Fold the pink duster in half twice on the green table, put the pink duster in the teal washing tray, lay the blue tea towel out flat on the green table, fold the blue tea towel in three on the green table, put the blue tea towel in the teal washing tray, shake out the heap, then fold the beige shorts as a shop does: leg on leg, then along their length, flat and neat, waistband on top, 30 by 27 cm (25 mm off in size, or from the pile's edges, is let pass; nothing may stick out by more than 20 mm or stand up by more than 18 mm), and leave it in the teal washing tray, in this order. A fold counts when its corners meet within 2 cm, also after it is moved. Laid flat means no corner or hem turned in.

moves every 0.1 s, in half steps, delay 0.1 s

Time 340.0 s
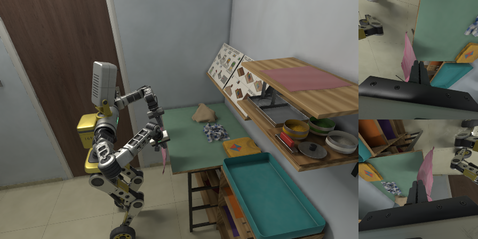C532 R469704490519591538405526485002e417663411 L460704547529593477595474515001e427671627

R500510500
hold
hold
hold
hold
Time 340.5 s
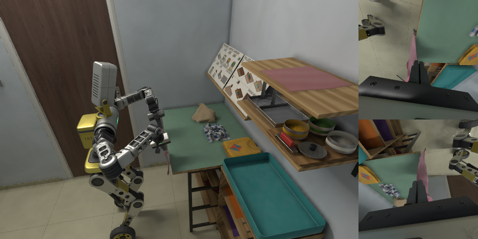C532 R469708490518591537404525484002e417664411 L460708546528593476596476516001e427673627

hold
hold
hold
hold
hold
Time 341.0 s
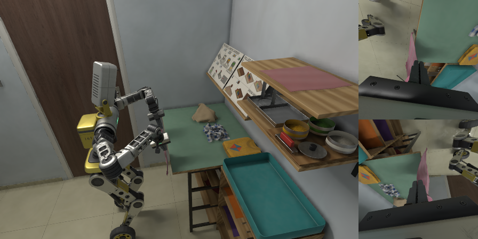C532 R469708490518591537404525484002e417664411 L460708546528593476596476516001e427673627

hold
hold
hold
hold
hold
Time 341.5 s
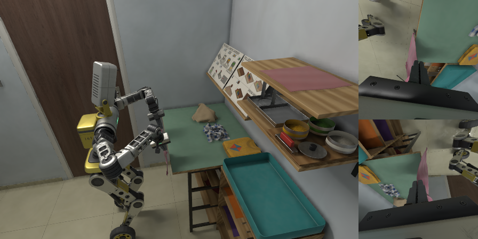C532 R469708490518591537404525484002e417664411 L460708546528593476596476516001e427673627

hold
hold
hold
hold
hold
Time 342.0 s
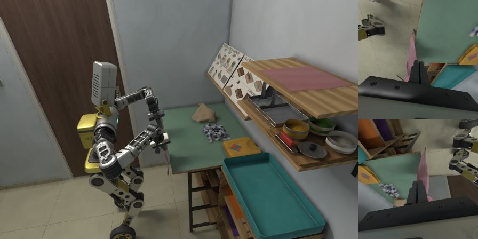C532 R469708490518591537404525485002e417664411 L460708546528593476596476516001e427673627

R507508501499500503500 L507508506501500502500
R516516502500500504500 L516516511500500504500
R528522503501500506500 L527522512498500505500
R535524505500500504500 L533524512498500505500
R542524506499500503500 L540524511500500504500
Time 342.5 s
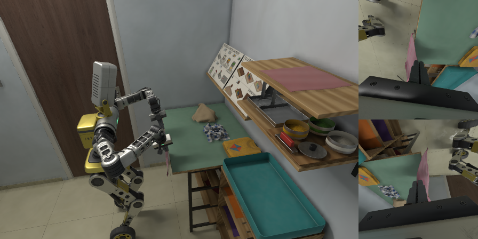C532 R472710490515592537404522484002e420663413 L463710548525594476596478516001e427676628

R544524507499500503500 L545524509
R547522508499500503500e533488527 L547524508499500503500
R549522507499500503500 L548522510
R550520509 L548520510501500502500
R549522507501500502500 L549520507501500502500
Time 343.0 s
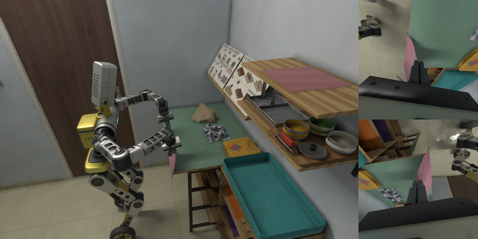C532 R485717492512592536403519484002e429661420 L475717551522594475597481516001e428679626

R549522507 L549522507
R547522508 L547524508499498503500
R547524508498500501500 L547524508
R547524508e530502535 L547524508500500500500
R547526508e528504534 L547524508
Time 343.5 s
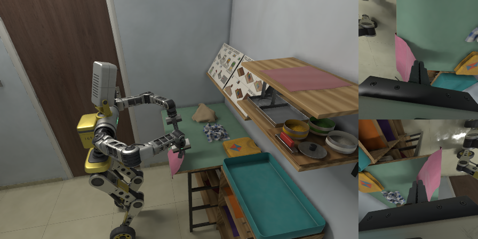C532 R498723494511593536403518484002e438663428 L488723553520595475597483516001e431683621

R547526508 L547526508
R547526508 L547526508
R547524508 L547526508
R547524508501502497500 L547524508501500497500
R547524508502502495500 L549522507500500496500
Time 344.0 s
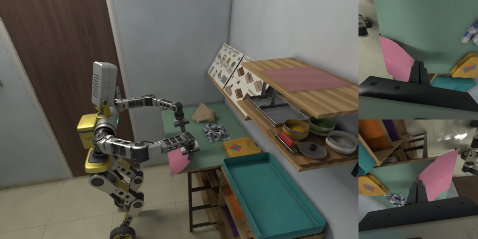C532 R511730497510593536403517484002e446667437 L501730555520595475597483516001e434686614

R549524507501500493500 L550522509501500493500
R549522507501500493500e520516535 L547522508502500490500e509502474
R533522505503500486500 L533522505502500484500e501502497
R514520503503500477500 L514520503503498477500e492512523
R488516497503500472500 L487518499504498474500
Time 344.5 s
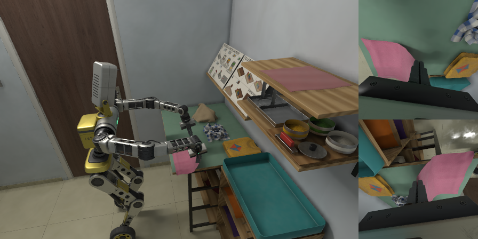C532 R523737499517591538404525484002e451672445 L514737557528593477596475515001e436687607

R466512493503500472500 L467512495505500472500
R457510490505500472500 L456512493505500472500
R455514491506500473500 L454516494503500472500
R456522493504500474500 L457522492504500474500
R460526493505500476500e467512460 L460526493505500476500
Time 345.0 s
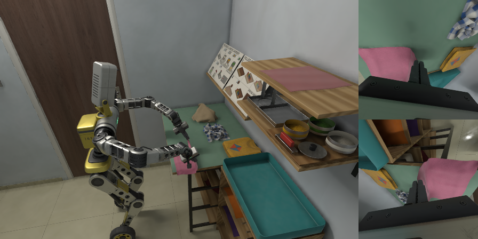C532 R515741497540582541414549486002e442670430 L505741556552583481586450514001e430691621

R465526495504500479500e471528464 L466524493504500479500
R472524495503500481500e477532473 L472522495503500481500
R480518498503500486500 L480518498503500486500
R486514497502500488500 L486514497502500490500
R493506499 L493508499
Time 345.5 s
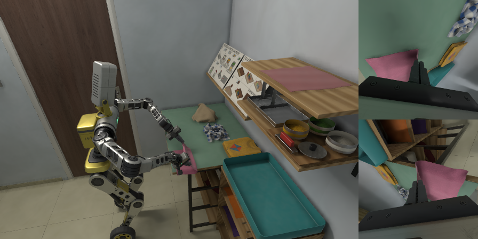C532 R506747496555572544425565488002e435676422 L497747554566573483575435512001e425698626

hold
L500500500
hold
hold
L500500500
R502500499
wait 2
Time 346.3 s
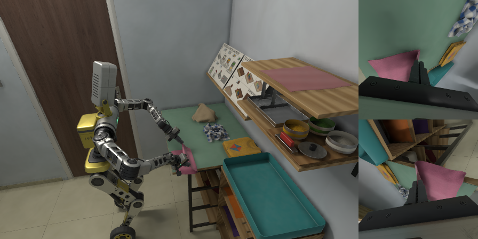C532 R505748496557570544427567488002e434678421 L496748554568572484574433512001e425699626

hold
R495504498501500497500 L493504499499500498500
R488506497 L488508497500500496500
R482508495502500495500 L483512496502500495500
R479512496501500493500 L481512495501500493500
R476516495501500493500 L476514495501500493500
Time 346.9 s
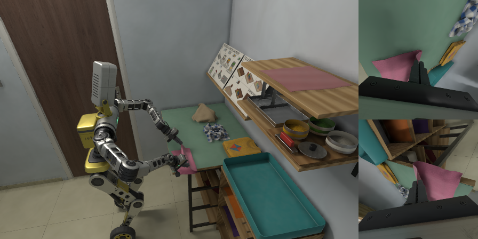C532 R503749495558568544428569489002e432680419 L493750554569570484572432512001e424701627

R475516493500500491500 L473516494501500493500
R473516494500500491500 L473516494500500491500
R473516494501500493500 L473516494500500491500e493516503
R476516495503500492500 L473516494500500491500
R476518495502500490500 L475516493502500490500
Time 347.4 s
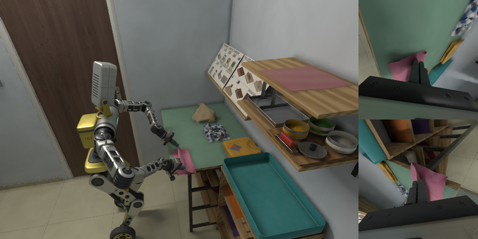C532 R496754494563564545433574489002e426687415 L486754552574565484567426511001e421706627

R477518497502500488500 L475518493502500490500
R479518496502500488500 L475518493502500490500
R481518495502500490500 L478516494502500490500
R483514496500500491500 L481514495500500491500
R488512497501500493500 L485510496501500493500
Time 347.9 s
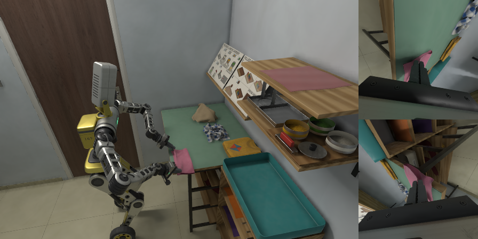C532 R490759492568557546440580491002e420693413 L480758550580558485560420510001e418712627

R490508498502500495500 L490508498502500495500
L495504498
hold
hold
R500502500 L500500500
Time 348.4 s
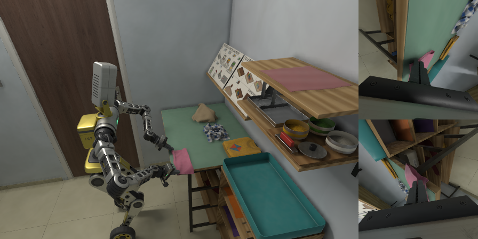C532 R488760492571554546443582491002e418695412 L477760550582555486557418509001e417714626

hold
hold
R503498501500500500510 L500498500500500500510
R503496501500500500509 L502496499
R503496501 L504494500
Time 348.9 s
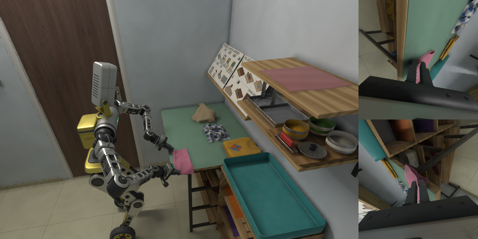C532 R488760492571554546443582491012e418695412 L477760550582555486557418509011e417714626

R504494500500500500503 L504494500
R504494500 L504496500
L503498501
R500498500
L500498500500500500503
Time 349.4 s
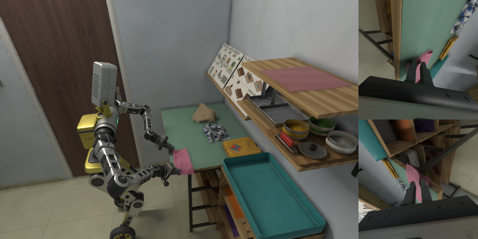C532 R489759492571554546443582491014e418695412 L478759550582555486557418509011e417714627

L500500500
hold
hold
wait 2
R495502498 L493500499
R488500497 L484500498
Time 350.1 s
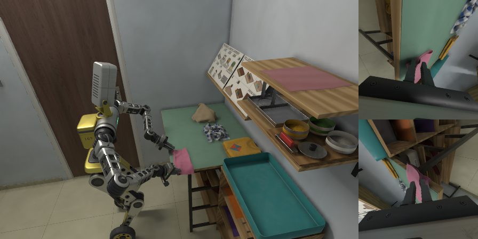C532 R489759492571554546443582491014e418695412 L478759550582555486557418509014e417714627

R480500494 L476500500
R477498492498500501504 L474498500500500500504
R474496490496500506500 L472496501499500507500
R472494486495502513505 L471492504498498516507
R477486486495504518500 L476484506499498518500e508478508
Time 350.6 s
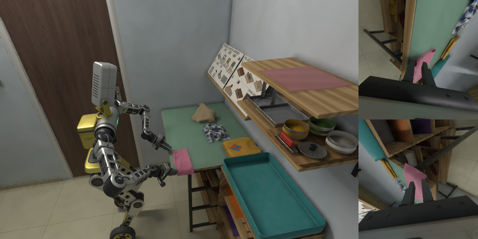C532 R483759490569557545441580490023e415693410 L471758550580558486560420510023e416715628

R484478487493504518504 L483480505500498520504
R486474489493504518500 L487476506498498520500
R488472492494504520505 L490474507498498520505
R491472493492504523500 L492474508499498522500
R494474496491504526505 L494474507500498524505
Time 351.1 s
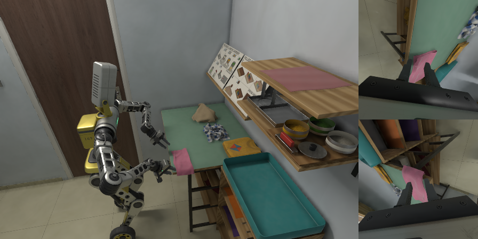C532 R478752487559571538427567488032e413686408 L467752552568572486574433512032e418708630

R497474499490504526500 L497474508499498529500
R500474500489502529505e532478512 L501474506498498531505
R504474500489502531500 L505474507498498531500
R509474500491504530504 L509474507500498530504
R510476502490504528500 L512476508499498529500
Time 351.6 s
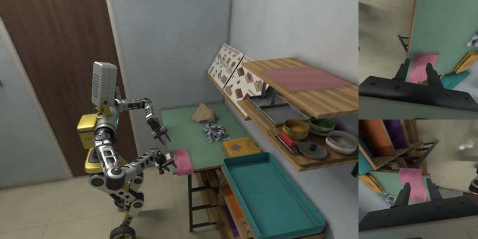C532 R479745486539587529412545485046e419681410 L467745554546588486589456514046e421700630

R512476503491502526503 L513478505499498527500
R515480504492502521500 L513480505499498522500
R512484503493502518500 L512482503499500518504
R511486504495502513500 L511486504499500513500
R508490503497500508500 L507490501500500511500
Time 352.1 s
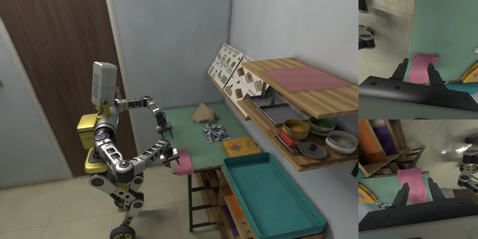C532 R482739487520596522404524484049e428677417 L471739555526595486596476515050e425694628

R504496500498500505500 L504494500
hold
hold
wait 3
L501502502
hold
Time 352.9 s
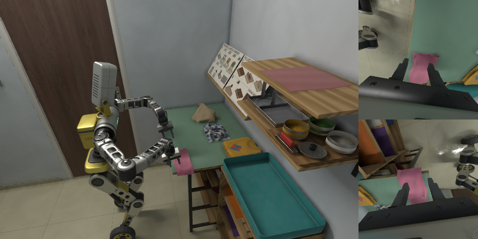C532 R483738487517596520403521484049e431677418 L471738555523596486597479515050e426693627

L503502501
hold
L500500500
L500500500500498500497
L505502496499494503500
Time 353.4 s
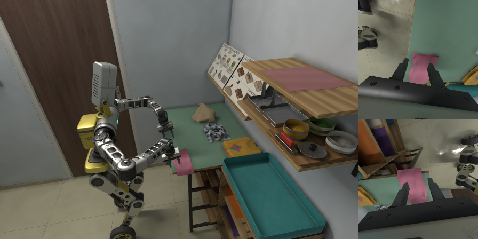C532 R483738487517596520403521484049e431677418 L472738555523596486597479516050e426693627

L509506490500490504495
L513510485501486506500
L517514484503480507493e518498471
L519516483501476508500e520498465
L521518482501476508493
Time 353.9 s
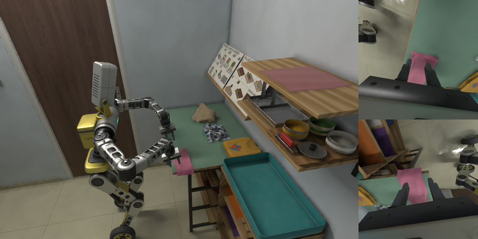C532 R483738487517596520403521484049e431677418 L475741552520598490594484529035e429694622

L519522483502474510500
L516522482502472510492
L514524483502472510500
L514526483503470512492
L511528486503470512500
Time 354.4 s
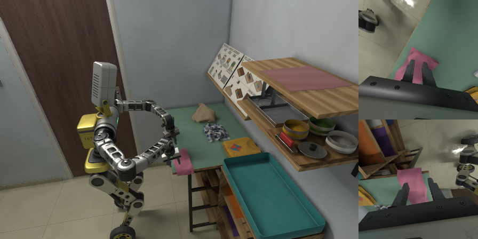C532 R483738487517596520403521484049e431677418 L480747547512599496585492552012e434695611

L508528488502470510495
L505530491500470511500
L503530492500470511495
L501532493501478508500
L499532494502488504500
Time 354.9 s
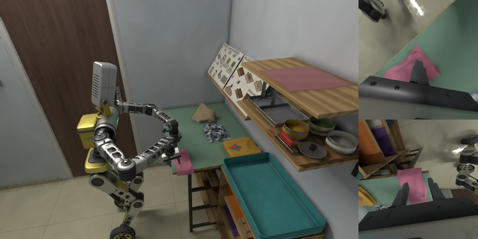C532 R483738487517596520403521484049e431677418 L481755545501600499568500574000e435699602

L497532497
L493530499
L483520507500500500500
L474508516
L472502516
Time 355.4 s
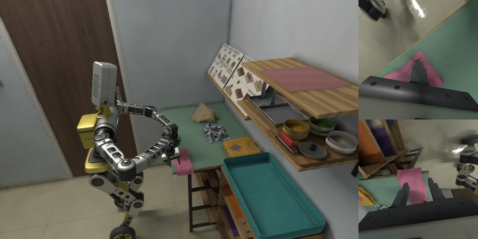C532 R483738487517596520403521484049e431677418 L479762545500600500565500576000e434703601

L478502514
L485506511e496498517
L492508506
L496508502
hold
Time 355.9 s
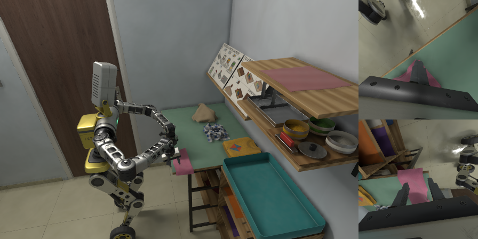C532 R483738487517596520403521484049e431677418 L475763548501600500565500576000e433704606

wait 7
L498498501
L498488501501502502512
L499472503498508501500
L502460504494514501519
L502458510493518499500
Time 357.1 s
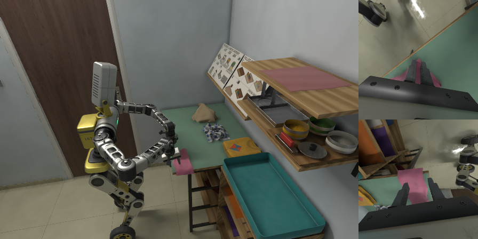C532 R483738487517596520403521484049e431677418 L474759548500600499568501573024e433703607

L501462513492518497505
L503470512495514498500
L502482510496510500500
hold
L501498502500502500500
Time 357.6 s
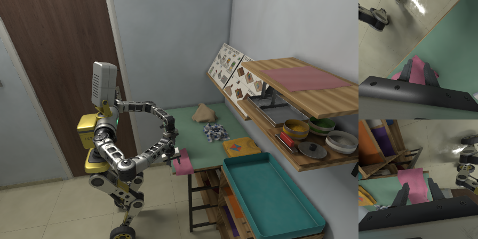C532 R483738487517596520403521484049e431677418 L475751551501600493577504564030e432699613

hold
hold
hold
L500498500
R500498500
Re499508498 Le501502502
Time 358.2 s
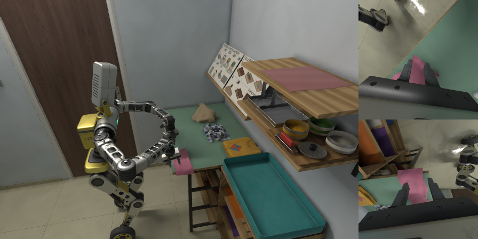C532 R483738487517596520403521484049e431677418 L475751551501600493577503563030e432699613

Re497514499 Le503508503
Re497518499 Le503512503
Re497520499 Le503516501
Re497522499 Le503516501
Re497524499 Le504518500
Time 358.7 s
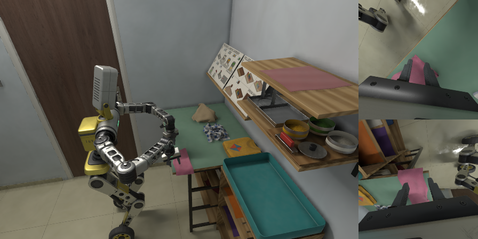C532 R483738487517596520403521484049e430680418 L475751551501600493577503563030e433701613

Re498526501 Le504520500
Re500528500 Le504522498
Re500528500 Le504520498
R500500500500500500500e501528502 Le504520498
Re501528502 Le504520498
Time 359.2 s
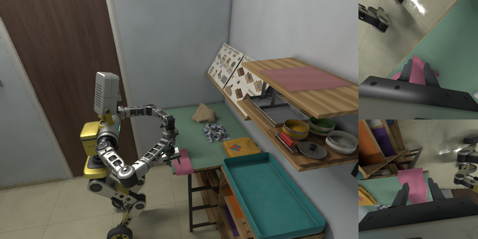C532 R483738487517596520403521484049e430688418 L475751551501600493577503563030e434707613

Re501526502 Le504518498
R500500500e501526502 Le504518498
Re502526504 Le504520498
Re502524504 Le503518497
Re502520504 Le503516497
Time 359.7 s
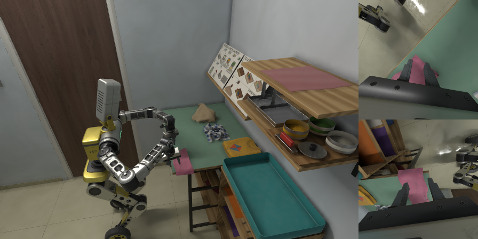C532 R483738487517596520403521484049e430695419 L475751551501600493577503563030e435712613

R501502502
Re501512502 L500502500e502508499
R500502500 Le500508500
hold
hold
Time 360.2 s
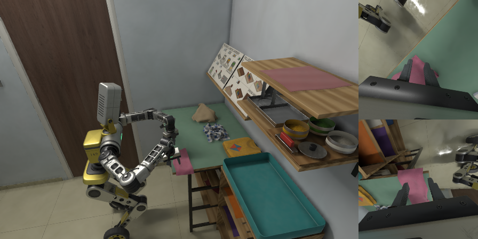C532 R483738487517596520403521484049e431699420 L475751551501600493577503563030e435715612

hold
hold
hold
R501504497503504503500 L501502502500496500500
R504506494509508507503 L503502501500492500496
R507508491514512511500 L505502502500490500500
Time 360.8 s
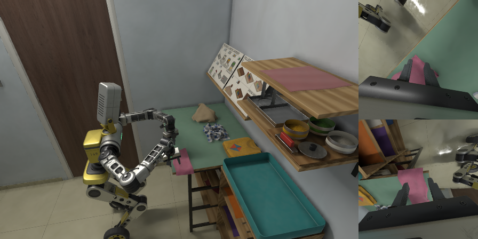C532 R483738487517596521403520485049e431699419 L475751551501600493577503564030e435715612

R508510488517514514500 L505504502501488502500
R508510488520516515500 L506504504501486502500
R510512487520518515500 L505504502501484502495
R509514490521520517500 L505504502500484500500
R509514492521518517503 L505506502500484500497
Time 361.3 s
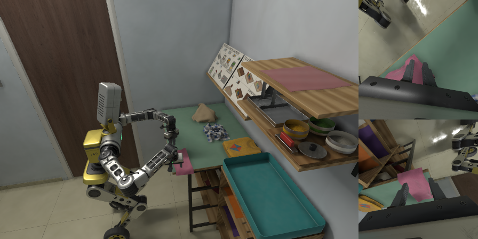C532 R485741484508593535400508501052e428702417 L476752552501600494568504573021e435716612

R509512492521518517500 L506504504501484502500
R510512493521518517500 L505504502501484502500
R511512495521518517500 L505504502500484500500
R509512496519518518500 L505506502500484500496
R508514499519516518500 L505506502501484502500
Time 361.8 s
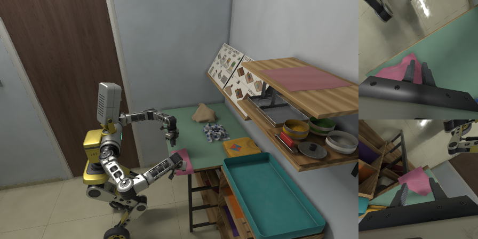C532 R488744482501585552402489519055e427706415 L478753552501600494556504583018e435716611

R508514499518514521500 L503504501503484501500
R508514499517514523500 L503504501503484501500
R507514501517514523503 L504504500502486499497
R507516501518512523500 L504506500500486500500
R507516501519512524500 L504506500501486502500
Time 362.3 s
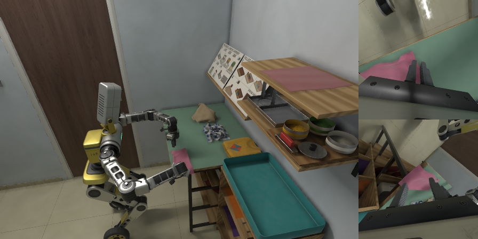C532 R490748482493575566410466529058e428710416 L479754553501600496543503590011e436717610

R509516500517512525500 L504504500503484501500
R509516500517512523500 L504504500503484501500
R510516502517512523500 L504506500502486499500
R510516502517512523500 L504506500502486499497
R510514502517512523500 L503506501501486502500
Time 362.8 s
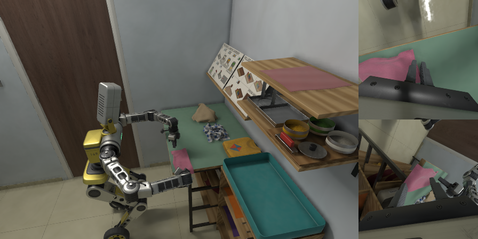C532 R492752482486560579425442530058e431714419 L480755553501600498530502595011e436717609

R510514502517514525500 L502506499501486502500
R510516502517514525500 L504506500503484501500
R510516502517512523503e507532512 L504506500503484501500
R508514503517512523500e509534511 L503506501502486499500
R508514503517512525500e507532512 L503506501500486500503
